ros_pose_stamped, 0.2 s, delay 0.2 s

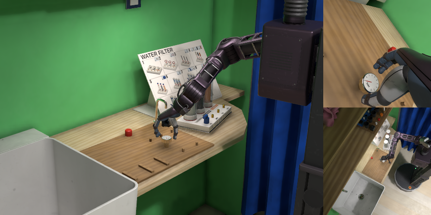R 456 70 57, 0 0 -100, 97 25 0, 52, tips 12 7 105, 20 72 105, 5 71 105, -8 33 55, -18 33 50. Base. Camera -405 1247 733, 56 -75 -36, -80 -60 0
pose: {position: {x: 0.4557, y: 0.0696, z: 0.0571}, orientation: {x: 0.611, y: 0.792, z: -0.002, w: 0.001}}
gripper: {position: 0.0518}
thumb: {thumb_x: 0.0123, thumb_y: 0.0070, thumb_z: 0.1048}
index: {index_x: 0.0203, index_y: 0.0717, index_z: 0.1050}
middle: {middle_x: 0.0051, middle_y: 0.0711, middle_z: 0.1055}
ring: {ring_x: -0.0078, ring_y: 0.0335, ring_z: 0.0551}
little: {little_x: -0.0180, little_y: 0.0330, little_z: 0.0495}
base: {forward: 0.0000, left: 0.0000, turn_left: 0.000}

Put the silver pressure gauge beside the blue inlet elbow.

pose: {position: {x: 0.4561, y: 0.0690, z: 0.0449}, orientation: {x: 0.611, y: 0.792, z: -0.001, w: 0.002}}
gripper: {position: 0.0520}
middle: {middle_x: 0.0050, middle_y: 0.0713, middle_z: 0.1055}
ring: {ring_x: -0.0079, ring_y: 0.0334, ring_z: 0.0551}
little: {little_x: -0.0178, little_y: 0.0333, little_z: 0.0490}
base: {forward: 0.0000, left: -0.0001, turn_left: -0.001}
